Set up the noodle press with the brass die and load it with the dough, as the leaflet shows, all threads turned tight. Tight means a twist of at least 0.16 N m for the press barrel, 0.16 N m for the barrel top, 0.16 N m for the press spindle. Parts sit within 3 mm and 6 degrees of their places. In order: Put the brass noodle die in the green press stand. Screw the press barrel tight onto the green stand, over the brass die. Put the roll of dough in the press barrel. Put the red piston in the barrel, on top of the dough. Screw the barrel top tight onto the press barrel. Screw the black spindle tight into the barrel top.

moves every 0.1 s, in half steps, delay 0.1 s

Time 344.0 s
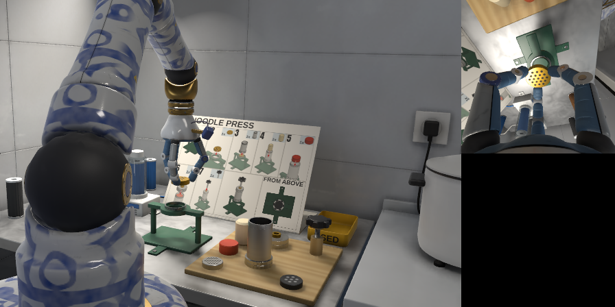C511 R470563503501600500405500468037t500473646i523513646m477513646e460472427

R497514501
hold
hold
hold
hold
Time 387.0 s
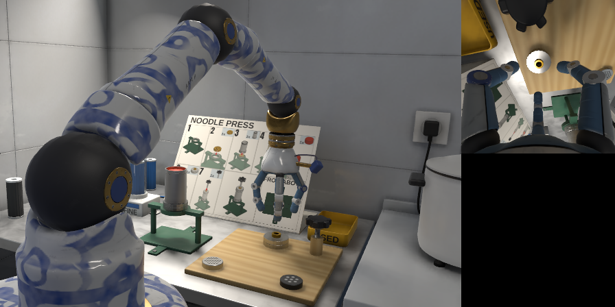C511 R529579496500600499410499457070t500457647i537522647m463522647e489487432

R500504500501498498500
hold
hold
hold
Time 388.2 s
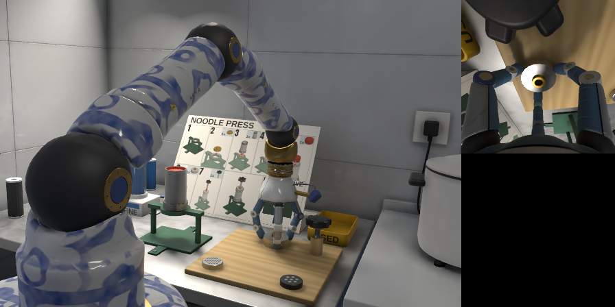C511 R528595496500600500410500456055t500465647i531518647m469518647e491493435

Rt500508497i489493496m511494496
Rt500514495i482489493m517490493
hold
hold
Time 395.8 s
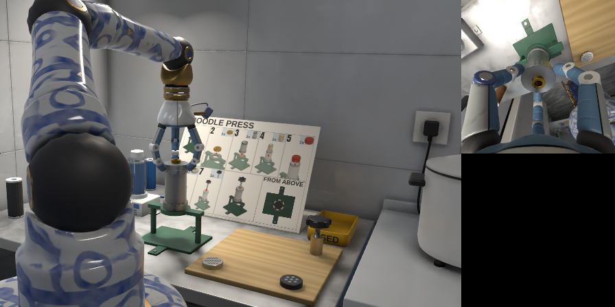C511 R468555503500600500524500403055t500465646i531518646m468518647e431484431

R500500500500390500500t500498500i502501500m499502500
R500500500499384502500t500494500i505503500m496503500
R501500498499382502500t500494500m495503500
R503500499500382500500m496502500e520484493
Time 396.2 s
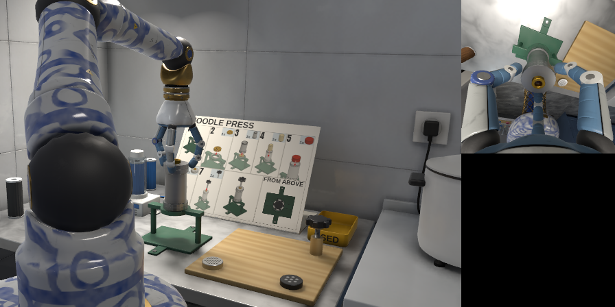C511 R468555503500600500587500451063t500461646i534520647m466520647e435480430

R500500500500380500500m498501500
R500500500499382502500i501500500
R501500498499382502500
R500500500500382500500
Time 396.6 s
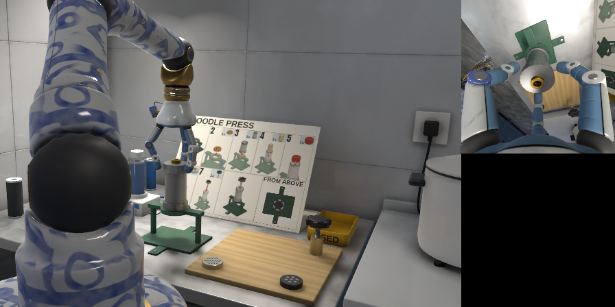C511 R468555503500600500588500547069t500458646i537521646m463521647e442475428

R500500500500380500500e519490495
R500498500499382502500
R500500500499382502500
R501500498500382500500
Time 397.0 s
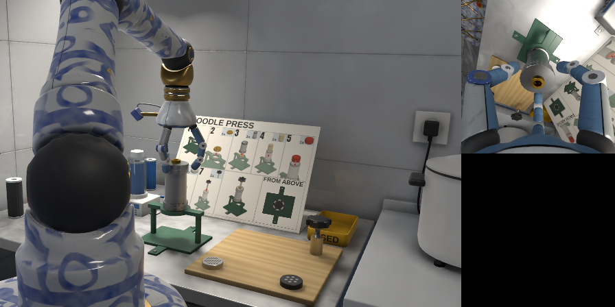C511 R468555503500600500530500595069t500458646i537521646m463521647e445474427

R501500498500386500500
R500500500500402500500
R500498500500424500500t500502500i498499500m503498500e510496499
R500498500500454500500t500508500i493496500m508496500
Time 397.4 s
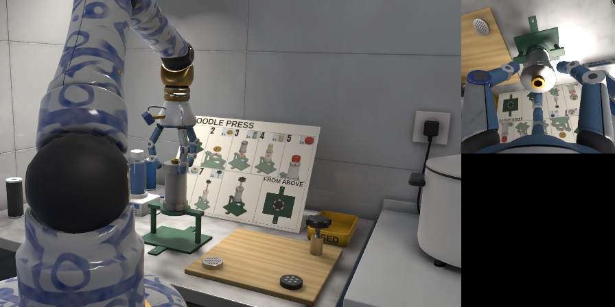C511 R468555503500600500453500589069t500458646i537521646m463521647e451471426

R498500499500484500500t500512500i490494500m511494500
R500500500500526500500t500502500i499499500m502499499
R500500500500564500500t500503499i494497498m506496498
R500500500500592500500t500509497i487493495m512492495
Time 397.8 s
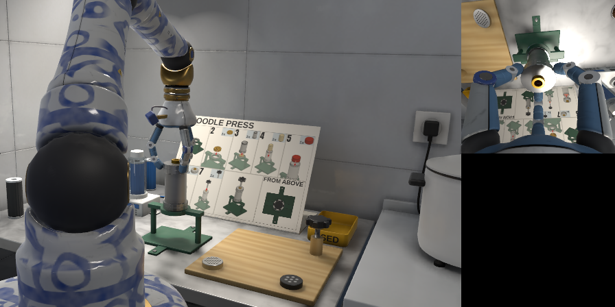C511 R468555503500600500462500592057t500463647i532518647m469518647e450472426

R500500500500610500500t500515495i481490493m517489493
R500500500500618500500i483491495m516490494
R500498500500620500500t500513496i484491495e469512506
R500498500501618498500
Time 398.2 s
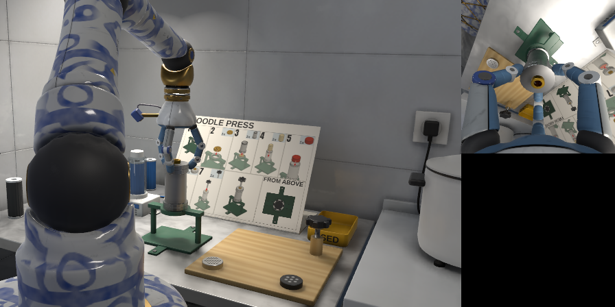C511 R468555503499600500544500590052t500465646i530517646m471517646e445474428

R500498500501618498500
R500498500500618500500
R500498500500618500500
R500498500501618498500e471518507
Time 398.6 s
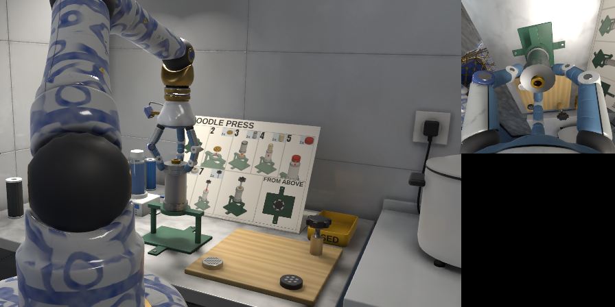C511 R468555503499600500594501533052t500465646i529517646m471517646e441476428

R500498500501620498500
R499498502500620500500
R501498503500618500500
R500498500501618498500e475522509
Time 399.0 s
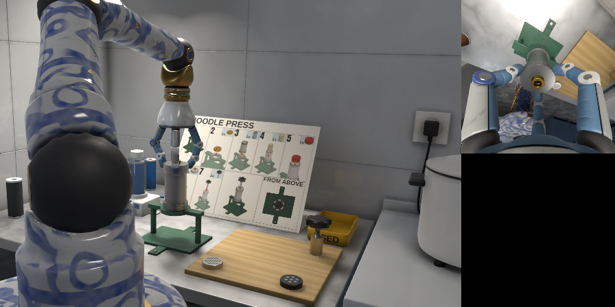C511 R468555503499600500578500438052t500465646i529517646m470517646e435480430

R500498500501616498500
R499498502500598500500
R501498503500576500500t500509497i489492496m512492496
R502498501500546500500t500503499i496497499m504497499
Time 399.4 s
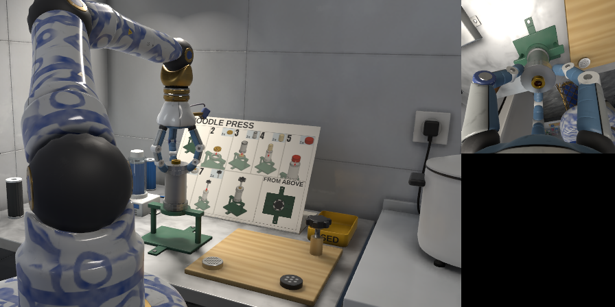C511 R468556503500600500523500403052t500466646i529518646m471518646e431484431

R502498501500514500500t500499500i501500500m499500500
R502498501500474500500t500498500m499500500
R500498500500438500500t500498500i501501500m499500500e506490497
R500500500500408500500t500497500i502501500m499501500
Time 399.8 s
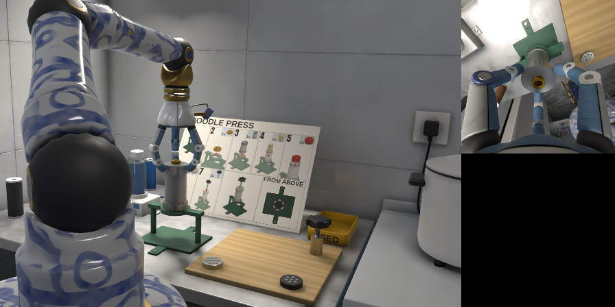C511 R468555503500600500523500403057t500464646i531519646m468519647e431484432

R501500498500390500500t500495500i505502500m496503500
R503500499500384500500i505502500m495503500
R500500500499380502500t500496501m496502500e522484494
R500500500499380502500
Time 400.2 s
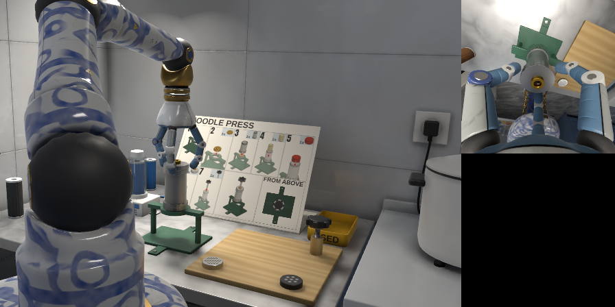C511 R468555503500600500587500451066t500459646i535521646m464521647e435480430

R498500499500382500500
R501500498500382500500
R500498500500382500500
R500498500499382502500e521490496
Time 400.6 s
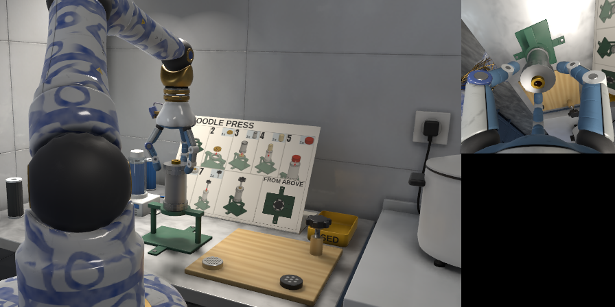C511 R468555503500600500588500547069t500458647i536521646m463521647e441475428

R500500500497382501500
R500500500500382500500
R500500500500382500500
R501500498499382502500
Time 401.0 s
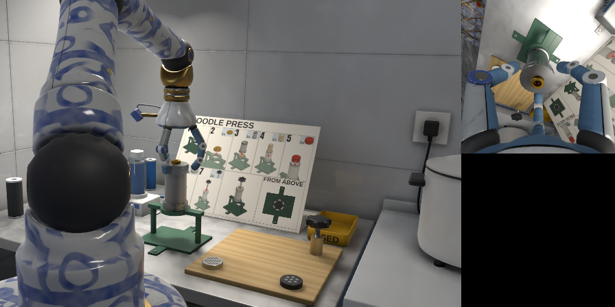C511 R468555503500600500519500598069t500458647i537521646m463522647e446473427

R500500500499386502500
R500500500500402500500
R500498500500424500500t500503500i498499500m502498500e510496499
R500498500500454500500t500509500i493496500m507496500
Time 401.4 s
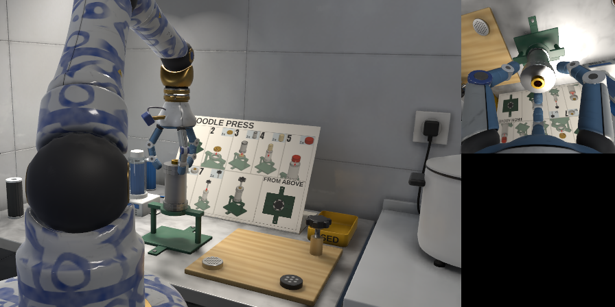C511 R468555503500600500453500589069t500458647i537521646m463521647e451472426

R500500500500486500500t500512500i490494500m510494500
R501500498500526500500t500504500i496498500m504498500
R500500500500562500500t500503499i496498499m504498499
R500502500500592500500t500508496i489494496m510494496
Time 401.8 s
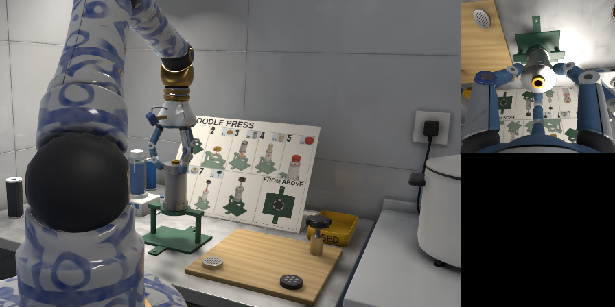C511 R468555503500600500461500592055t500464647i531518647m470518647e450472427

R500500500500610500500t500514495i483490494m516490494
R500500500500618500500e471512507
R500498500501620498500
R500498500501620498500
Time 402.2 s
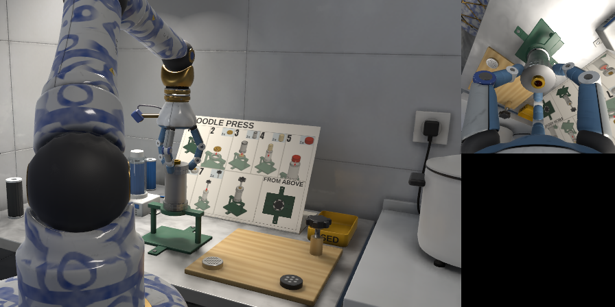C511 R468556503500600500545500590052t500466646i530517646m471517646e445474428

R500498500501618498500
R499498502500618500500
R499498502500618500500e473518508
R500498500501618498500
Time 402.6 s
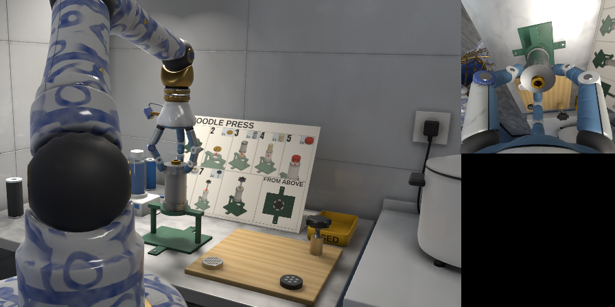C511 R468556503499600499598501522052t500466646i529517646m470516646e439477429

R500498500501620498500
R502498501501620498500
R502498501501618498500
R500498500501618498500i486490495e473522508
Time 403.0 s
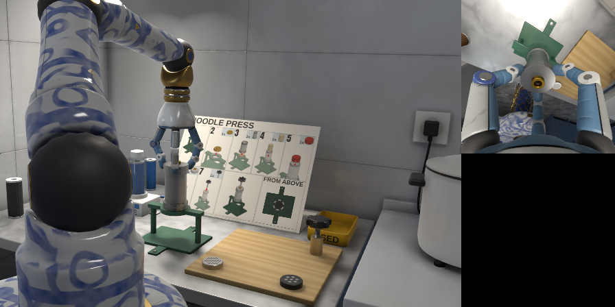C511 R468556503500600500578500438052t500466646i529518646m470517646e434480430

R502498501501616498500
R501496503501598498500
R502496501500576500500
R502498501500544500500
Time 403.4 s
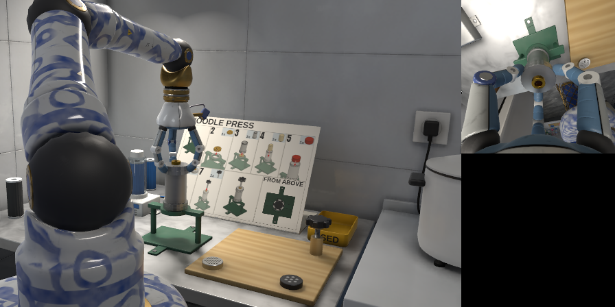C511 R468556503500600500517500401052t500466646i530517646m471518646e430484432

hold
Ri484491494m514488494
hold
R502498501500502500500t500509498i487493496m510490496
R502498501500504500500t500503499i496498499m504497499
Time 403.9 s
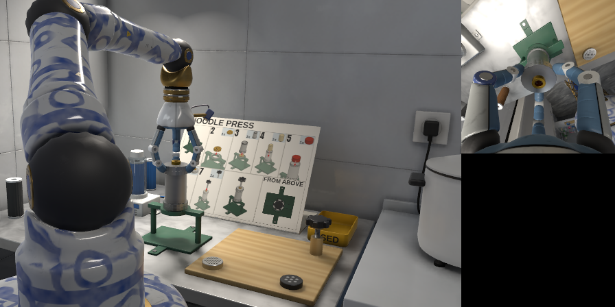C511 R468556503500600500510500401052t500466646i531517646m472519646e430485432

R503498499500500500500t500499500i501500500m499500500
R503498499500474500500t500499500i501501500m499501500
R503498499500444500500t500498500i501501500m499500500e506494497
R500500500500416500500t500498500i502501500m499501500
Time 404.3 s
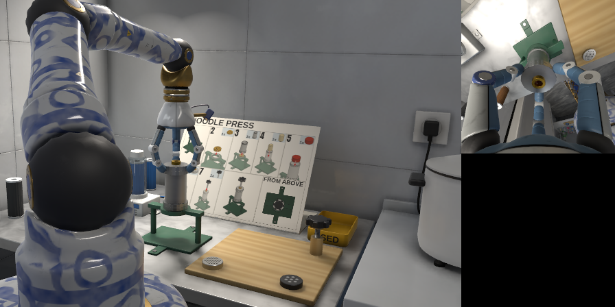C511 R468556503500600500522500403056t500465646i532518647m469520647e431484431

R500500500500400500500t500494500i505503500m495503500
R503498499500394500500t500494500m494502500
R501500498498394499500m495501500
R500500500500394500500m498500500e518486496
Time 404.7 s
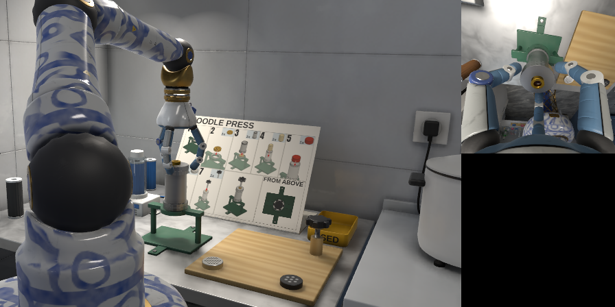C511 R468556503500600500576500435065t500460646i536520647m466522647e434481430

R500500500499392502500
R500500500499392502500i500501500
R500500500500396500500
R501500498500410500500
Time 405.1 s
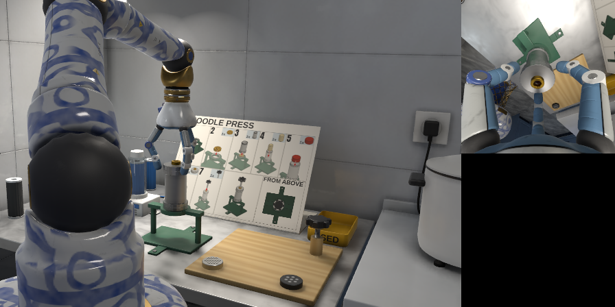C511 R468556503500600500599500510068t500458646i537521647m463522647e439477429

R500498500500430500500t500502501i498499500m502498500
R500498500500458500500t500508501i493496500m507495500
R500500500500486500500t500511500i490494500m510494500
R500500500500518500500t500502500i497499500m503498500
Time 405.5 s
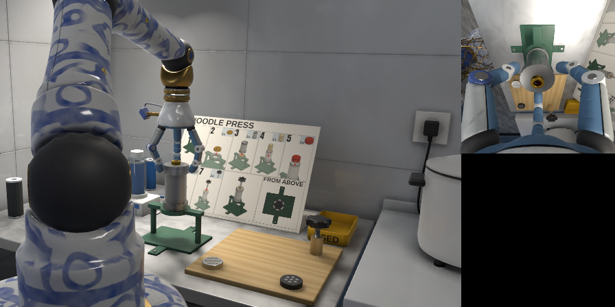C511 R468556503500600500581500559064t500460647i535520647m465520647e442475428

R500500500500542500500t500505498i493496498m507496498e485510506
R500500500500562500500t500511496i487493495m513491495
R500500500500574500500t500516495i482490493m517488493
R500498500500568500500
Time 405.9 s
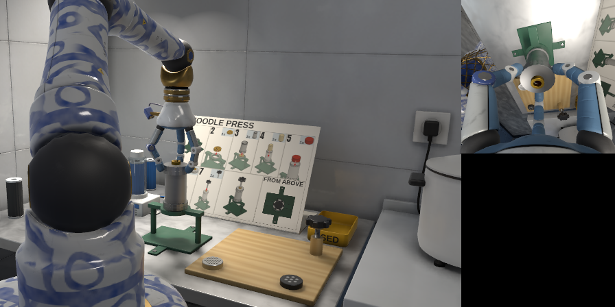C511 R468556503500600500593500536054t500464646i530516646m471519646e440476429

R500498500500552500500i483495495m514486494
R500498500500530500500m513485494
Ri482497495m512484494
hold
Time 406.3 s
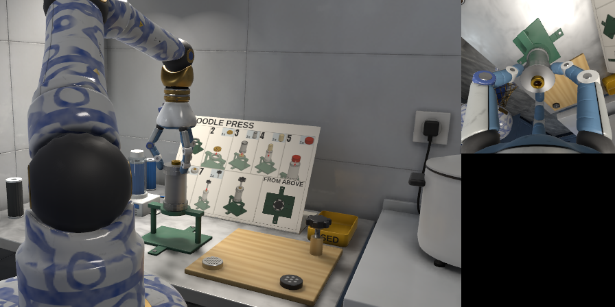C511 R468556503500600500600500498052t500466646i531514646m472520646e438478429

hold
Ri481498495m512483494
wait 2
Rt500513496i481498494m512483493
R500498500
hold
Rm512483493
Rt500510497i487496496m509487495
R500498500500500500500t500503499i495499499m503496499
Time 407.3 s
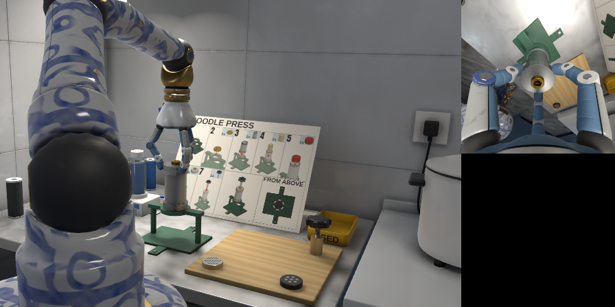C511 R468556503500600500600500498052t500465646i529515646m471518646e438478429

R500494500500496500500t500499500i501500500m500501500
R500480500500500500500t500499500m500501500
R501460498500506500500
R511434497500504500500
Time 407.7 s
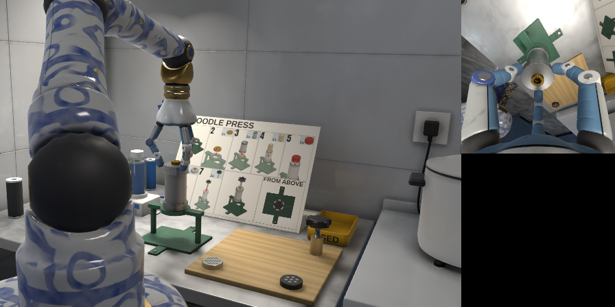C511 R468551503500600500600500499055t500464646i531516646m470519646e439476428

R526422494500496500500i501501500m499500500
R558448487500488500500i501502500e530486496
R589486481500482500500t500499501i501502501e538494505
R609516476499478502500i501502501e547500510
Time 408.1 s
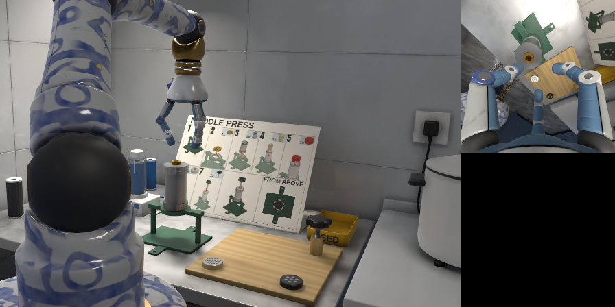C511 R480541500500600500600500506056t500464646i531517646m469519646e445473427

R615530475500478500500
R616536473500478500500
R613536474500478500500
R616536473500478500500
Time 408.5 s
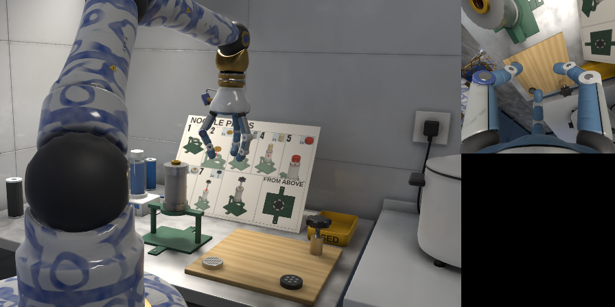C511 R505548495499600500597501523057t500463647i532518647m469519646e458475430

R616538473501478498500
R615538475501478498500
R615536475500478500500
R610534475500478500500e571540512
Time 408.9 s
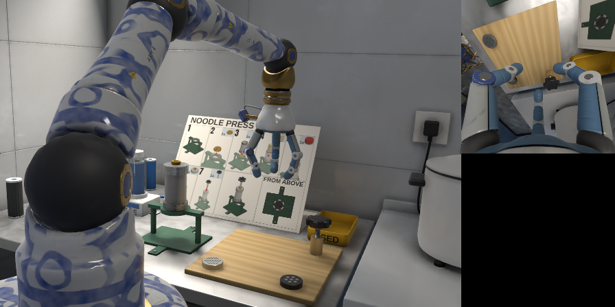C511 R530556490499600500592501539057t500463647i532518647m469519646e474481433

R602534477501476498500
R581534481501478498500
R558532487501480498500
R532530493501482498500
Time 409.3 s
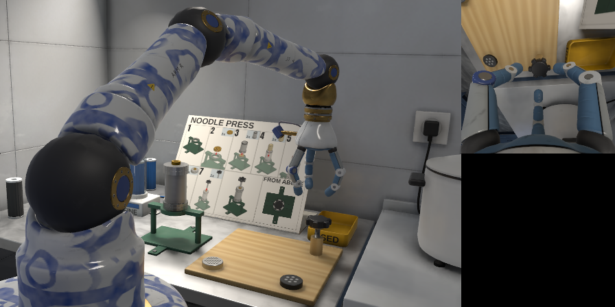C511 R548564486499600500584501554057t500463647i532518647m469519646e487489435

R513524498500488500500
R503514499500494500500
hold
hold
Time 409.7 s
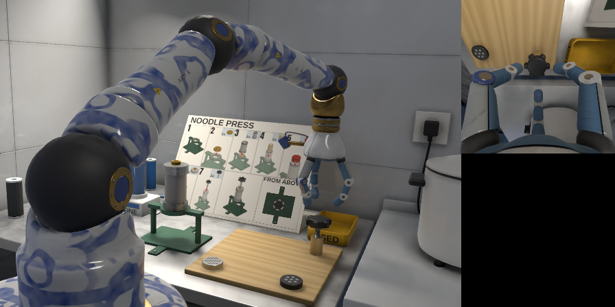C511 R550567485500600500581500559057t500463647i532518647m469519646e488490435

R500498500
hold
hold
R499514497500502500500
R500532496500504500500
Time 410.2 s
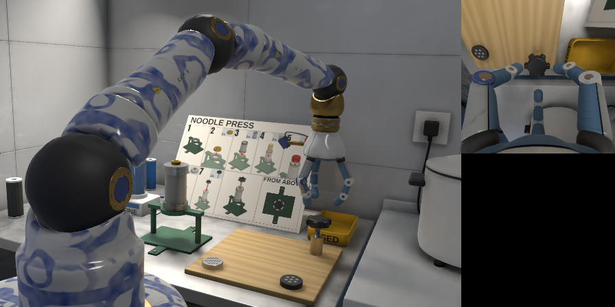C511 R550567485500600500581500559057t500463647i532518647m469519646e488490435

R500544496500504500500
R502546497t500504500i497499500m501499501
R501538498t500509500i492496500m506496501
R501526498t500513500i489494500m510494501
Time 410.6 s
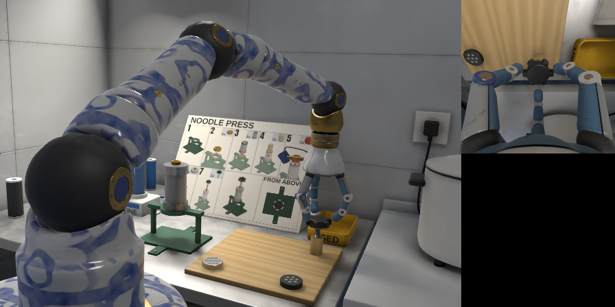C511 R550577485500600500582500557052t500467647i530517647m470518647e489493436

R498512499t500512500i489494500m511493500
Rt500506500i495497500m505497500
Rt500504498i496497498m505497498
Rt500510495i488492494m513492494
Rt500516493i480488490m520488490
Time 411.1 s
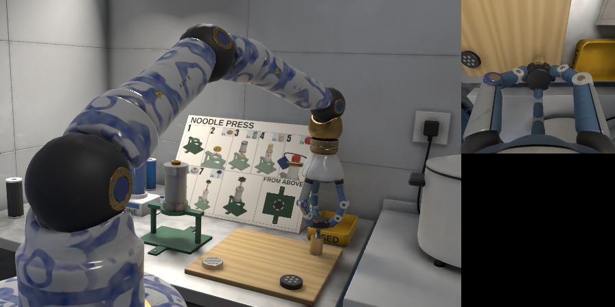C511 R550579484500600500582500557038t500474647i524514647m476514648e489493437

Rt500518492i478487489m521487489
hold
hold
R500480500i479487489
R500460500m521488489
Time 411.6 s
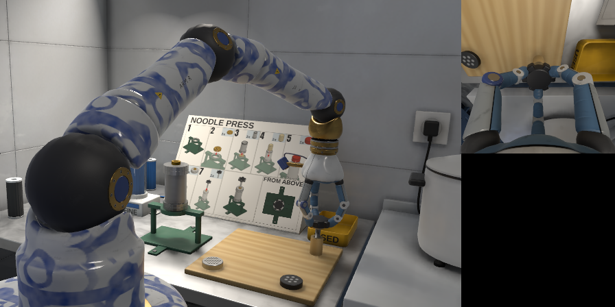C511 R550579484500600500582500557036t500475646i523514647m477514647e489493436

R500444500
R497436501
R479432504500490500500
R456432510500478500500e464464491
